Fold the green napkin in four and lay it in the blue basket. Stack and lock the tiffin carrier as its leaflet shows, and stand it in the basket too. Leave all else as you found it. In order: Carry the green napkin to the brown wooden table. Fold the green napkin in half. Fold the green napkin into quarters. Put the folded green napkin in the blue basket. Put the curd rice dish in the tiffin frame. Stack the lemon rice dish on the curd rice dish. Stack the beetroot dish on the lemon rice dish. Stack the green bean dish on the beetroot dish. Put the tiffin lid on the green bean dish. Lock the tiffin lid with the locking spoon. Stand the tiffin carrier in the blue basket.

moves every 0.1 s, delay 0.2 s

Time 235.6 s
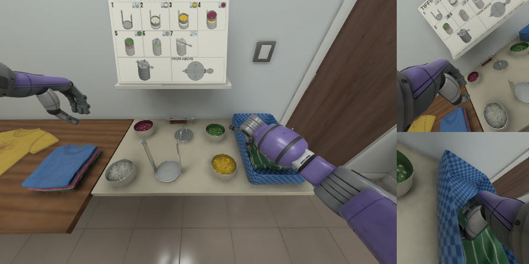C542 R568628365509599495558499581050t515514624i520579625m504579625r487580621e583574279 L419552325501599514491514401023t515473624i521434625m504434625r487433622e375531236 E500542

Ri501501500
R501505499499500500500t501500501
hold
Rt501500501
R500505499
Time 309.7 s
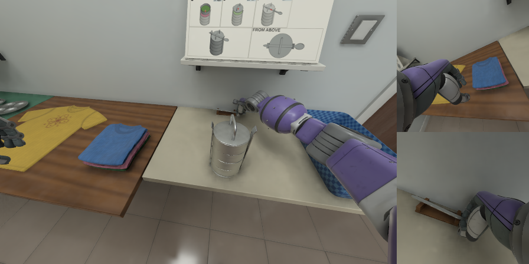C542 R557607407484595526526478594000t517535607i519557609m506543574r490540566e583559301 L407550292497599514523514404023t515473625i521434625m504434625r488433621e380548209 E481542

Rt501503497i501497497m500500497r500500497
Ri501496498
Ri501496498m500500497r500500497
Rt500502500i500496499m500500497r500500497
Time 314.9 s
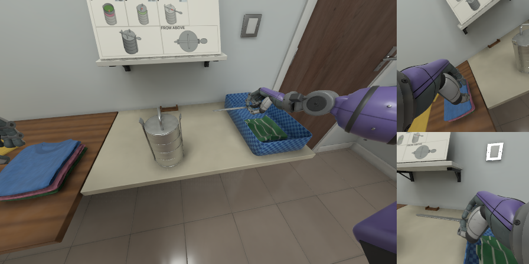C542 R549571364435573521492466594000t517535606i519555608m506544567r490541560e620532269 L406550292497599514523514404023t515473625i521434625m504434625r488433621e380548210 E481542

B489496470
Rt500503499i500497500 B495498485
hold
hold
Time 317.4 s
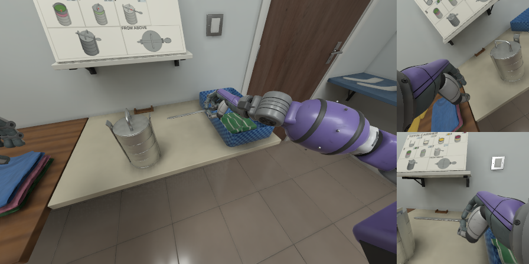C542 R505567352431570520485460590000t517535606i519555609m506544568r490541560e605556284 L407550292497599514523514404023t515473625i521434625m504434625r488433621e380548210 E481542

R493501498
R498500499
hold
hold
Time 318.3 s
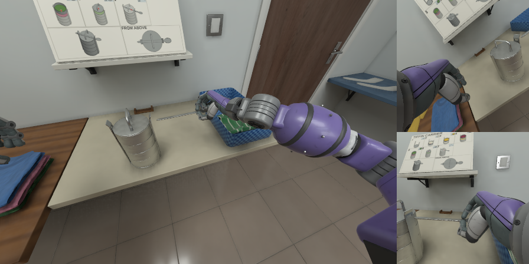C542 R499567350429568518485460591000t517535606i519555609m506544568r490541560e603560285 L407550292497599514523514404023t515473625i521434625m504434625r488433621e380548210 E481542

R495500499
hold
hold
R499499498500499499500
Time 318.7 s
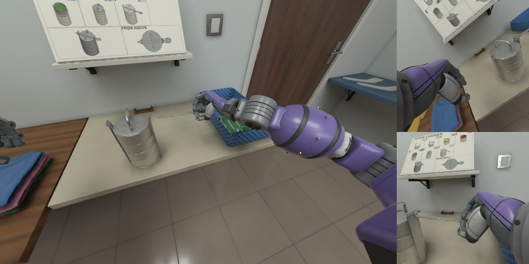C542 R497567349428567518486460591000t518535606i519555608m506544568r490541560e601561286 L407550292497599514523514404023t515473625i521434625m504434625r488433621e380548210 E481542

R497499497500497499500
hold
hold
hold
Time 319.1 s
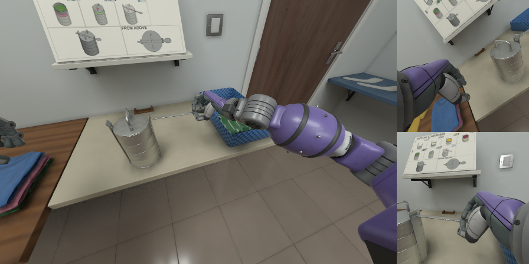C542 R496567349429568516483460590000t518535606i519555608m506544568r490541560e601560286 L407550292497599514523514404023t515473625i521434625m504434625r488433621e380548210 E481542

R499500501500499499500
R499501502500498499500
R498501501500498500500
R497501500500498500500
R494501499
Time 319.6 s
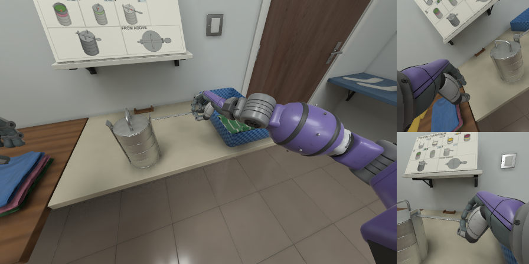C542 R496567349429569515481460590000t518535606i519555608m506544568r490541560e601560287 L407550292497599514523514404023t515473625i521434625m504434625r488433621e380548210 E481542

R493500498
R493500498
R494500498
hold
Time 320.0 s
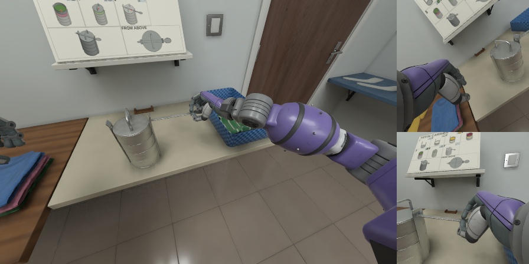C542 R493567349429569514480461590000t518535606i519555608m506544568r490541560e599561288 L407550292497599514523514404023t515473625i521434625m504434625r488433621e380548210 E481542

hold
hold
R494498497501501500500
R487498493
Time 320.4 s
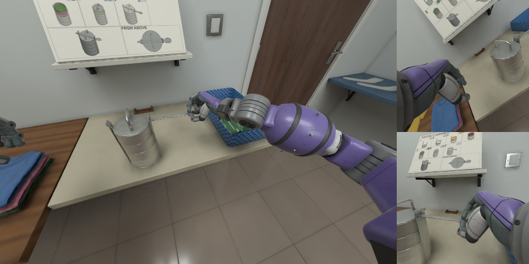C542 R492567348429569514480461590000t518535606i519555608m506544568r490541560e598562289 L407550292497599514523514404023t515473625i521434625m504434625r488433621e380548210 E481542

R481499492500501500500
R478500493
R476500493
R477500492e480509509
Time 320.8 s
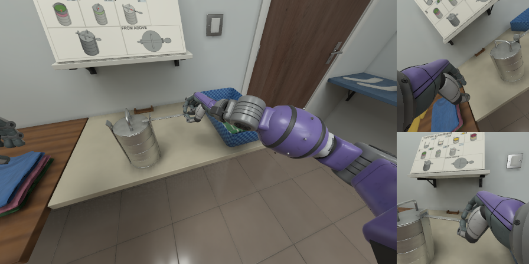C542 R486567346429569516481460590000t518535606i519555608m506544568r490541560e592567291 L407550292497599514523514404023t515473625i521434625m504434625r488433621e380548210 E481542

R477500492
R477500493
R479501494
R482501494
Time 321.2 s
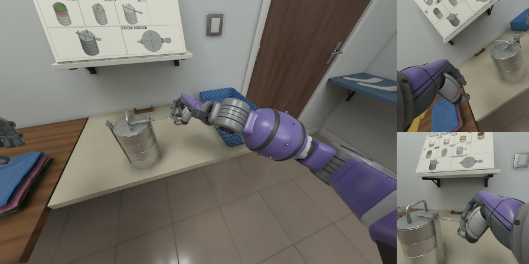C542 R476567342429569516481460590000t518535606i519555608m506544568r490541560e582571295 L407550292497599514523514404023t515473625i521434625m504434625r488433621e380548210 E481542

R489500496
hold
hold
hold
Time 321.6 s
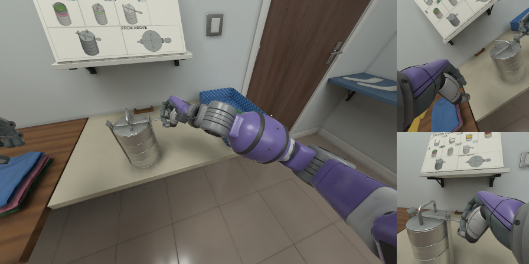C542 R470567341429569516481460590000t518535606i519555608m506544568r490541560e577573296 L407550292497599514523514404023t515473625i521434625m504434625r488433621e380548210 E481542

R500499501500501499500
R500498501501502497500
hold
hold
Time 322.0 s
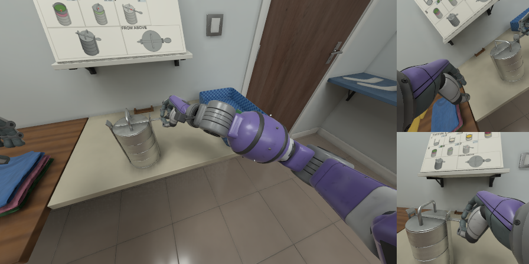C542 R470566341431570517482460590000t518535606i519555608m506544568r490541560e576573297 L407550292497599514523514404023t515473625i521434625m504434625r488433621e380548210 E481542

hold
R497500499500499500500
R494500498
R492500498
R491500498
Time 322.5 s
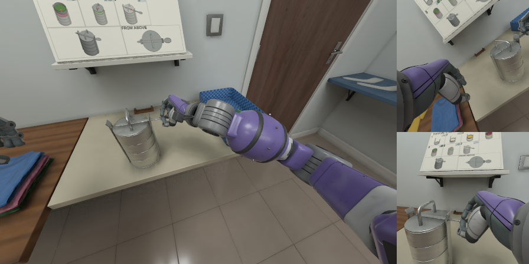C542 R469566341431570517481460589000t518535606i519555608m506544568r490541560e575573297 L407550292497599514523514404023t515473625i521434625m504434625r488433621e380548210 E481542

R491500498
R493499497
R496499498
hold
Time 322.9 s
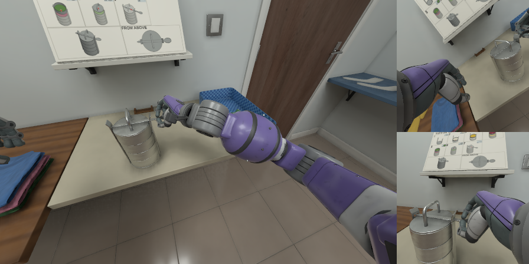C542 R465567340431570517481460589000t518535606i519555608m506544568r490541560e571574298 L407550292497599514523514404023t515473625i521434625m504434625r488433621e380548210 E481542

hold
hold
R497500499t501505498i500495497m500500501r500500501
R495500499m500499500
R496500499t500502499i500498499m500500499r500501500
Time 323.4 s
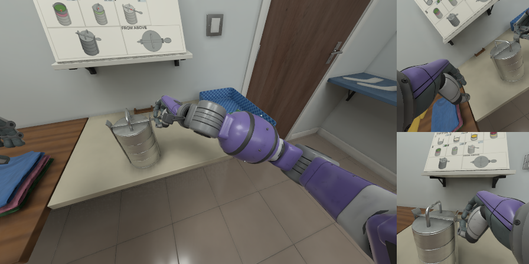C542 R465566339431570517481460589000t518535606i519555608m506544568r490541560e571574298 L407550292497599514523514404023t515473625i521434625m504434625r488433621e380548210 E481542

Rt500499500i501500500m500500499r500500499e501496502
Rt500498500i500502500
Rt500497500i500503500
Rt500497500i500504500m500500501
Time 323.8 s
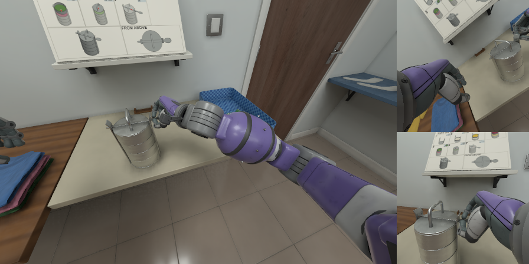C542 R463566339431570517481459589000t518534606i519555608m506544567r490542560e570574299 L407550292497599514523514404023t515473625i521434625m504434625r488433621e380548210 E481542

Rt500495500i500507499m500500504r500499503
Rt500498500i499506499m500500505r500499505
Ri499504500m500500505r500499505
hold
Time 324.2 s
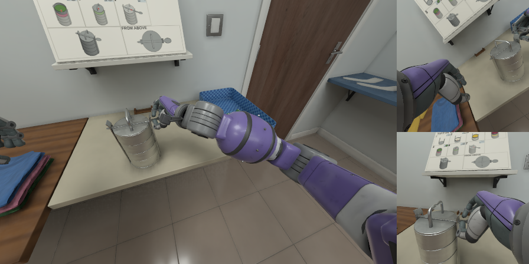C542 R463566339431570517481460589007t518530606i519561608m506544569r490541561e570574299 L407550292497599514523514404023t515473625i521434625m504434625r488433621e380548210 E481542

R500499500499500499500m500500502r500500502
R501494501496499496500
R503489502493499492500t500503500i500497500
R510489504490499489500t499505500i500495500
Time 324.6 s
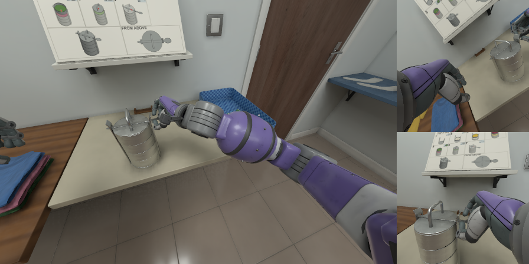C542 R463566339432571516480461590008t518530606i518564608m506544574r490540565e570572300 L407550292497599514523514404023t515473625i521434625m504434625r488433621e380548210 E481542

R516494506489499488500i500495500
R521497508488499487500t500503500
R523500508487499487500
R523503508488499487500t500501500
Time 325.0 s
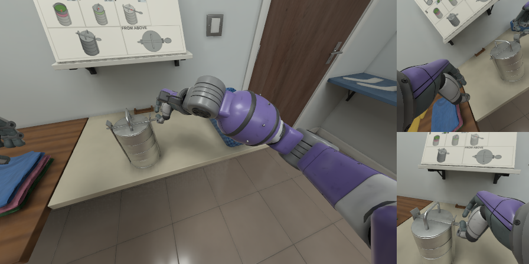C542 R469563341444583504474478594002t517535606i518559608m506544574r490540566e570562305 L407550292497599514523514404023t515473625i521434625m504434625r488433621e380548210 E481542

R520506507489498488500t500500499i501496498
R511512504493499493500t500499500i500499500
R502516501t500501499i500497499
R493512498500500499500t500501501i500501501
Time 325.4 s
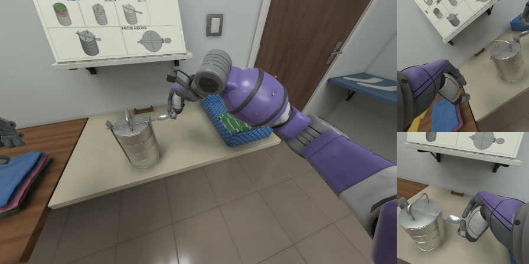C542 R478565343459590488470499595000t517536606i519557607m506544574r490540566e571557307 L407550292497599514523514404023t515473625i521434625m504434625r488433621e380548210 E481542

R489504496
R488501496
R489500497
R493499498
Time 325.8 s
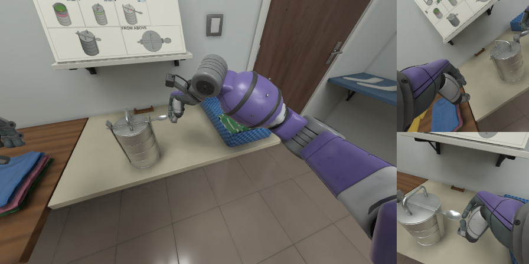C542 R475569342460591487470500595000t518536607i519557608m506544574r490540566e568559307 L407550292497599514523514404023t515473625i521434625m504434625r488433621e380548210 E481542

hold
R500500500
hold
hold
R503496501
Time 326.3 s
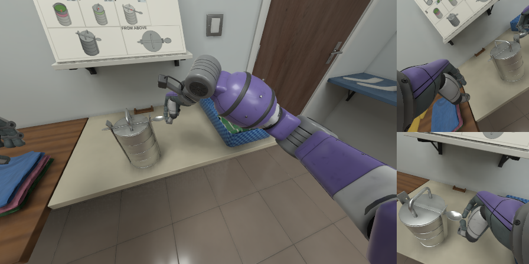C542 R473569341460591487470500595000t518536607i519557608m506544574r490540566e566559308 L407550292497599514523514404023t515473625i521434625m504434625r488433621e380548210 E481542

R508491502
R513485504
R515482505e511488501
R513484504e510489501
R509488503
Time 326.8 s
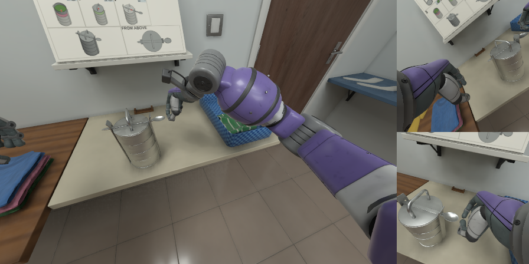C542 R477565342460591487470500595000t518536607i519557608m506544574r490540566e569556308 L407550292497599514523514404023t515473625i521434625m504434625r488433621e380548209 E481542

R505494501
hold
hold
hold
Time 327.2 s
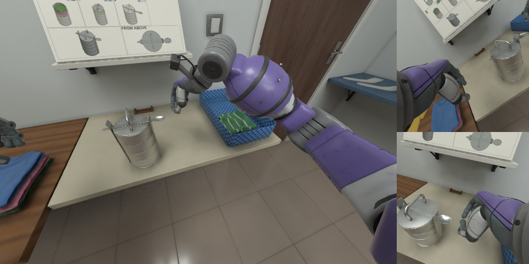C542 R480560343460591487470500595000t518536607i519557608m506544574r490540566e571554308 L407550292497599514523514404023t515473625i521434625m504434625r488433621e380548210 E481542

Rt500499501i499502502m500500501
Rt500492508i498511511m499500512r500499505
Rt500476517i498528517m498510532r499502527
Rt501460516i502541514m497539547r498529551
Rt499464509i502533505m498559538r498557549
Rt497474499i504519498m500544519r499558528
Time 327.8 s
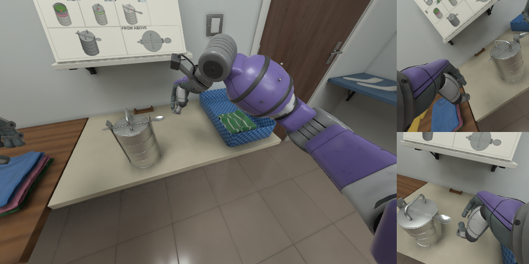C542 R480560343460591487470500595025t518521620i516577624m505547597r490538583e571554308 L407550292497599514523514404023t515473625i521434625m504434625r488433621e380548210 E481542

Ri503507498m501526502r500535507
Rm500512499r500516498
Rr499510498
Rt500499500m500504500
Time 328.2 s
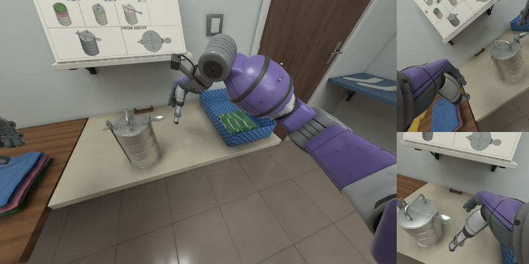C542 R480560343460591487470500595096t515489623i521603625m504600626r488598623e571554308 L407550292497599514523514404023t515473625i521434625m504434625r488433621e380548210 E481542

hold
Rr500501500
hold
R497499500501497500500t500510501i500495501m500495500r500494500
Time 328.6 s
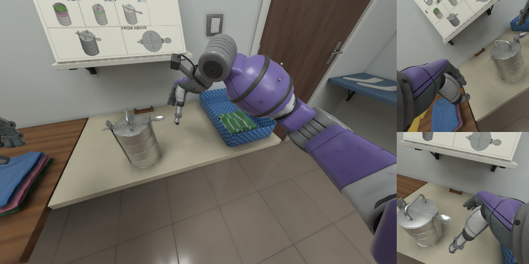C542 R480560343460591487470500595096t515487623i521606624m504606625r487607621e571554308 L407550292497599514523514404023t515473625i521434625m504434625r488433621e380548210 E481542

R493497498502492500500t500512501i500489501m500489500r500488500
R489494496504488499500t500512501i500488501m500488500r500488500
R487492495505484499500t500511500i500492499m500488500r500488500
R485492495506482499500t500513500i500492499m500488500r500488500
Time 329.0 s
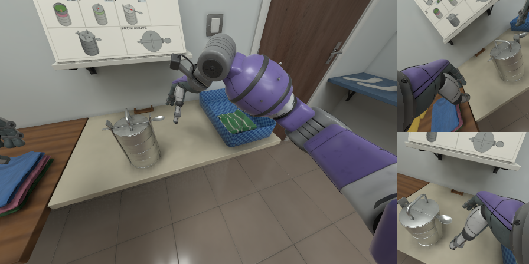C542 R478560343461591486463498593085t515498624i521597627m504599625r487598622e570553309 L407550292497599514523514404023t515473625i521434625m504434625r488433621e380548210 E481542

R485492495506482500500t500512500i500490500m500488500r500488500
R485491494506483500500t500512500i500488500m500488500r500488500
R485491494505483499500t500511500i500488500m500488500r500488500
R485491495505482499500t500510500i500488500m500488500r500488500
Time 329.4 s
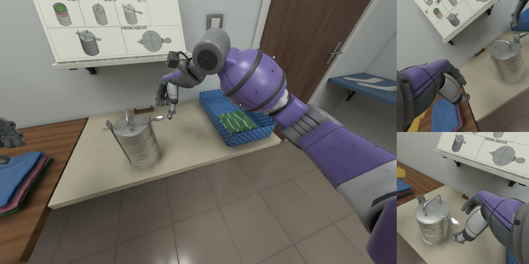C542 R472556341466593485440491580058t515511624i521585626m504584625r487584622e565552310 L407550292497599514523514404023t515473625i521434625m504434625r488433621e380548210 E481542

R485492495506482499500t500509500i500488500m500489500r500493500
R486492494506483499500t500502500i500495500m500495500r500495500
R486492494506482499500t500503500i500496500m500497500r500496500
R486492494506482500500t500499500r500497500
